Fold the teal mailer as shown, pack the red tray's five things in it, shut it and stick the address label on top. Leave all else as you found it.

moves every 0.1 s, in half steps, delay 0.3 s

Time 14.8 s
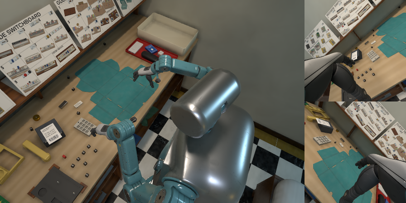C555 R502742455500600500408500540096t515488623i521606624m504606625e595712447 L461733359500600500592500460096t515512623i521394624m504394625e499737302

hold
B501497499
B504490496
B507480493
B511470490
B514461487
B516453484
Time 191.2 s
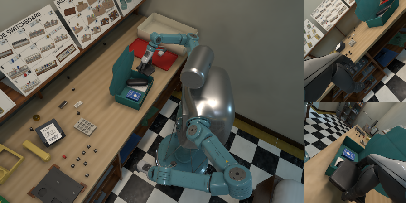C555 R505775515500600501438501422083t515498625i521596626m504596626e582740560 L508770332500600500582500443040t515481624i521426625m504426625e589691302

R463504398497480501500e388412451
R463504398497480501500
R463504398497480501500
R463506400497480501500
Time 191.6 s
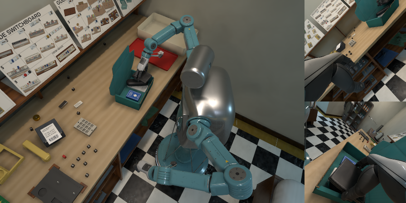C555 R498776498500600501447501415083t515498625i521596626m504596626e565706557 L508770332500600500582500443040t515481624i521426625m504426625e589691301

R473516421497486501500
R484532452497492501500
R494544477497496501500
R499552493
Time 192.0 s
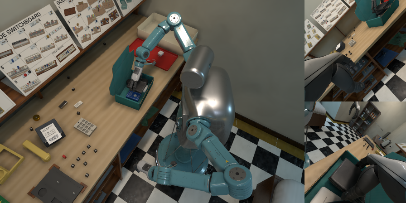C555 R490777476501600501460502408083t515498625i521596626m504596626e542697544 L508770332500600500582500443040t515481624i521426625m504426625e589691302

R501554498
R500554500
R500538500
R500516500
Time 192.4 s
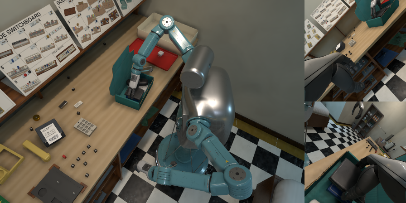C555 R488785470501600501464501407083t515498625i521596626m504596626e533700539 L508770332500600500582500443040t515481624i521426625m504426625e589691302

R500502500
hold
hold
R500502500
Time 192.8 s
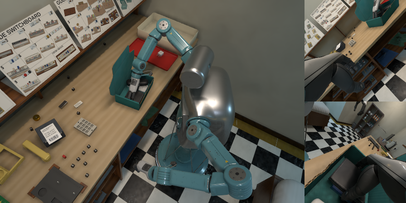C555 R488794470500600500464500407083t515498625i521596626m504596626e530704538 L508770332500600500582500443040t515481624i521426625m504426625e589691302

R500508500
R500512500
R500512500
R500500500
hold
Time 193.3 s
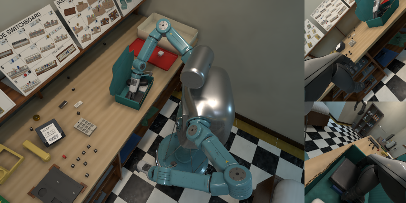C555 R488795470500600500464500407083t515498625i521596626m504596626e530705538 L508770332500600500582500443040t515481624i521426625m504426625e589691302

R500500500
hold
hold
hold
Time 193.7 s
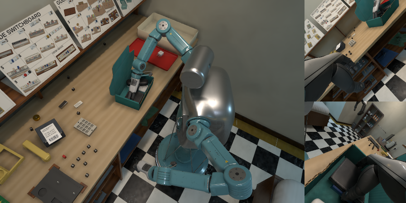C555 R488795470500600500464500407083t515498625i521596626m504596626e530705538 L508770332500600500582500443040t515481624i521426625m504426625e589691302

Rt501521501i499487502m501492500
Rt500505501i500497501m500498500
Rt500499500i500501500m500501500
Rt500499500i500501500m500501500
Rt500500501i500501500m500502500
Rt500499500i500501500m500502500
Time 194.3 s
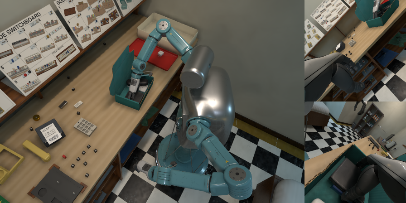C555 R488795470500600500463500407084t515497625i521597626m504597626e530705538 L508770332500600500582500443040t515481624i521426625m504426625e589691302

Rt500496499i500504499m500507500
Rt500496499i500506499m500508500
Rt500495499i500506498m500508499
Rt500498499i500502499
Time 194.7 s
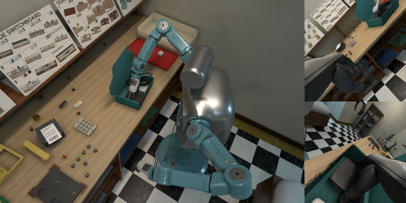C555 R488795470500600500463500407091t515493624i521600626m504599626e530705538 L508770332500600500582500443040t515481624i521426625m504426625e589691302

Rt500501500i500499500m500505498
Rt500501500m500505498
R499486497
R499446497i500504499
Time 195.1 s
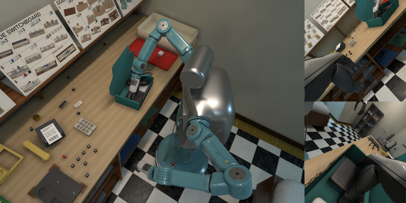C555 R488795470500600500463500407096t515488623i521604625m504604626e530705538 L508770332500600500582500443040t515481624i521426625m504426625e589691302

R503412504
R509410518500504500500i500504499
R516430544500512500500m500499500
R529462580500522500500m500497501
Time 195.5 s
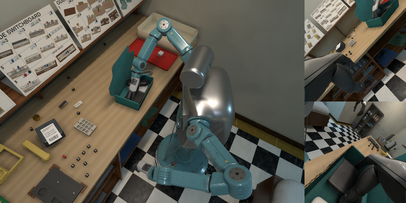C555 R488791470500600500463500407096t515489623i521601626m504606625e531702539 L508770332500600500582500443040t515481624i521426625m504426625e589691302

R540486606500530500500e614510563
R545494618500534500500m500498501
R544496608501532498500
R531500576501522498500m500499500
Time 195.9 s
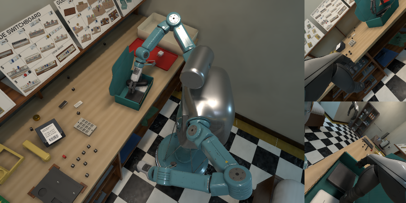C555 R491776479500600500455500411096t515489623i521605625m504607625e547698548 L508770331500600500582500443040t515481624i521426625m504426625e589691301

R519500550501514498500
R517500542503512499500e548614516
R516500540503510499500e537670503
R515500541503512499500e523668485
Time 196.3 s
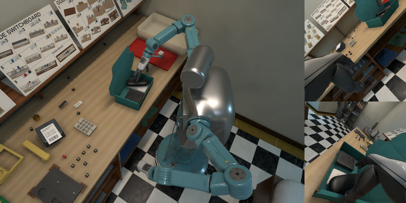C555 R500775501499600499437499423096t515489623i521605625m504605625e572711559 L508770332500600500582500443040t515481624i521426625m504426625e589691301

R519500555503516499500e529628474
R531498583503524499500
R541498609501532498500
R547498619502536496500
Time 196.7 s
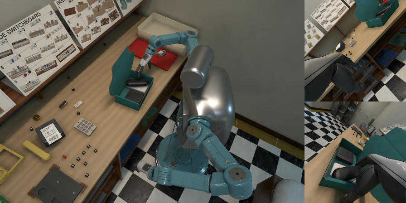C555 R503774508499600499432499427096t515489623i521605625m504605625e580742560 L508770332500600500582500443040t515481624i521426625m504426625e589691301

R546500616502536496500t500502501i500497501m500497500
R543502605504540497500
R539502594503542499500t500505501i500495501m500496500
R534504578503542499500t500507502i500498501m500499501
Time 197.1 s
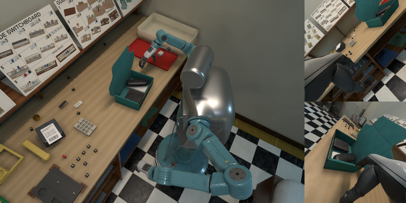C555 R511774530499600499417499445096t515489623i521605625m504605625e591761552 L508770332500600500582500443040t515481624i521426625m504426625e589691301

R531506567501542498500t500501500m500499500
R530506565501544498500t500504500i500496500m500495500
R529506562501546498500t500504500i500491500m500491500
R527506561503546499500t500503500m500495500
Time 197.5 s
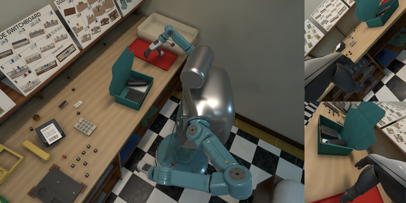C555 R518774548499600499405499468093t515493624i521600626m504601625e598767547 L508770332500600500582500443040t515481624i521426625m504426625e589691301

R530508560503546499500t500506499m500495500
R530508560501546498500t500508500i500498500m500495500
R530508560501546498500t500510500i500494500m500491500
R528506559500546500500t500504500i500497500m500498500
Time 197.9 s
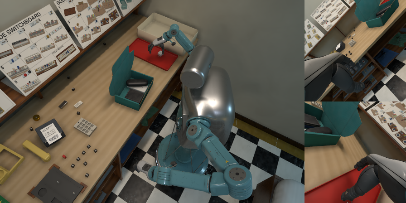C555 R525776563499600500400500505080t515498625i521592626m504594626e603770544 L508770332500600500582500443040t515481624i521426625m504426625e589691301

R528506559502546501500t500510500i500492500m500496500
R528508559503546499500t500501500i500499500m500497500
R524506550501538498500t500503500i500497500m500495500
R513504527500520500500t500502500i500497500m500495500
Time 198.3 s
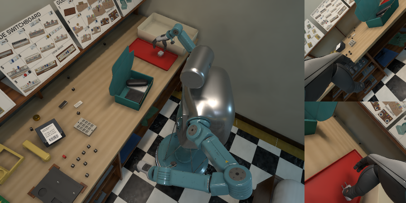C555 R532777576500600499408500539065t515507625i521588626m504588626e605771541 L508770332500600500582500443040t515481624i521426625m504426625e589691301

R503500508i500497500m500495500
Ri500497500
Rt500504499
R500516500t500499500i500500499m500499500
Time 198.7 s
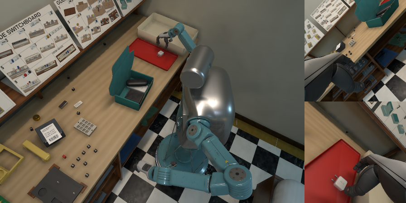C555 R536778586500600500421500562057t515511625i521584626m504583626e606771541 L508770332500600500582500443040t515481624i521426625m504426625e589691301

R497552501500498500500t500501500i500498500m500498500
R497576501500496500500m500499500
R498574499
R498560499
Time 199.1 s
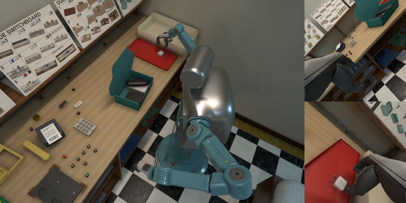C555 R536780587500600500421500562051t515515624i521581626m504580626e606772541 L508770332500600500582500443040t515481624i521426625m504426625e589691301

R500548500
R500536500
R500520500
hold
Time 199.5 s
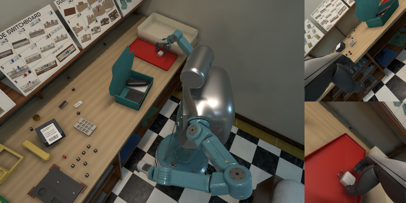C555 R536795587500600500420500560050t515514625i521580626m504579626e608777535 L508770332500600500582500443040t515481624i521426625m504426625e589691301

hold
Rt500504500i501495500m500495500
Rt500510500i501489500m500489500
Rt500512500i500487500m500487500
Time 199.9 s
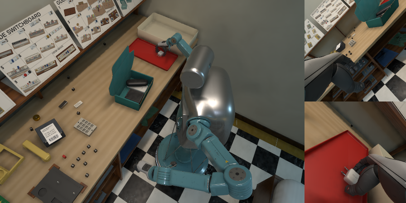C555 R536800587500600500420500560050t515514625i521580626m504579626e608779533 L508770332500600500582500443040t515481624i521426625m504426625e589691301

Rt500511500i500487500m500487500
Rt500503499i500497499m500499499
Rt500510497i500494497m500498498
Rt501519495i499490496m500496497
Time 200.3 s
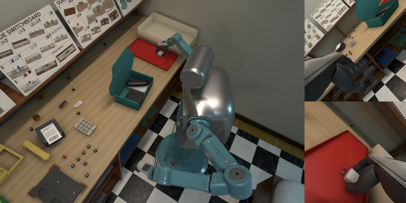C555 R536800587500600500420500560033t515522625i521570626m504569626e608779533 L508770332500600500582500443040t515481624i521426625m504426625e589691301

Rt502522494i499486496m500493497
R500490500
R500470500t502521494
R498448495m501493498
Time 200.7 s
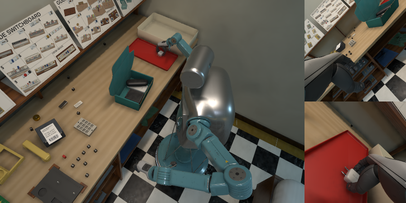C555 R536800587500600500420500560031t515523624i521568625m504569625e608779533 L508770332500600500582500443040t515481624i521426625m504426625e589691301

R492434485
R488426476
R484420469
R486430470
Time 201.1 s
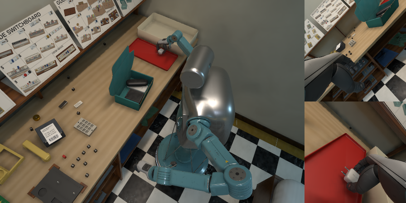C555 R536792586500600500420500560030t515523624i521568625m504569625e608777535 L508770332500600500582500443040t515481624i521426625m504426625e589691301

R493462483
hold
hold
R484498469500468500500
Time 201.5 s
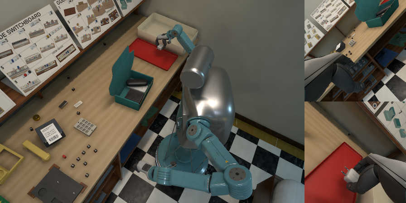C555 R533777580500600500420499560030t515523624i521568625m505569625e605772541 L508770332500600500582500443040t515481624i521426625m504426625e589691301

R469496437500434500500
R466494426500422500500
R466494426500422500500
R465494424500420500500
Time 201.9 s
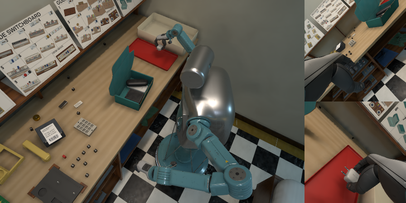C555 R531776575500600500412500547030t515523624i521568625m505569625e604771542 L508770332500600500582500443040t515481624i521426625m504426625e589691302

R465494424500422500500
R464496425498426499500
R464496425497430501500
R462498420497438501500
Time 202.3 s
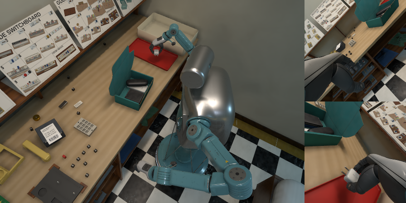C555 R523775559500600501401500490030t515523624i521568625m505569625e601769545 L508770332500600500582500443040t515481624i521426625m504426625e589691301

R460498412499448502500
R456500406500460500500
R454502402498468499500e458450530
R452504401497474501500
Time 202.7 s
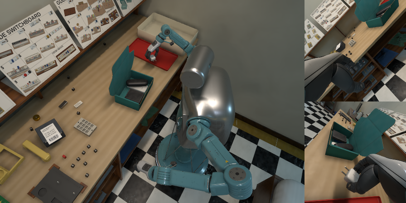C555 R515774542500600500417500444030t515523624i521568625m505569625e594763550 L508770332500600500582500443040t515481624i521426625m504426625e589691302

R453504404499478502500
R464504425499484502500e458412526
R475502447497488501500e473428518
R480502460496492503500e470468505
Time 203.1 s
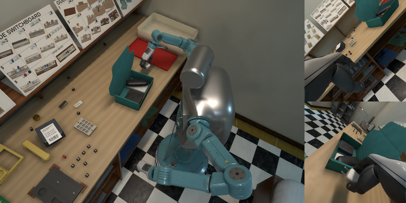C555 R505775521501600501432501426030t515523624i521568625m505569625e585752557 L508770332500600500582500443040t515481624i521426625m504426625e589691302

R481502463499492502500
R476504454499490502500
R465504433497486501500
R457504413498480499500
